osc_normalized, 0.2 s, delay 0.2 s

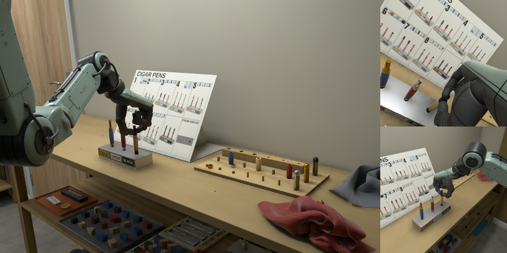R 448 371 103, 3 3 -100, 96 28 3, 3, tips 22 39 128, 25 69 131, 8 54 76, -13 51 67. Camera 134 -702 414, 41 88 -26, 90 -43 -4

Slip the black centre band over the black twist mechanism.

[0.000, 0.000, 0.000, 0.000, 0.000, 0.000, 0.93, 0.002, -0.015, 0.002, 0.000, 0.012, 0.006, 0.000, 0.000, 0.000, 0.000, 0.000, 0.000]
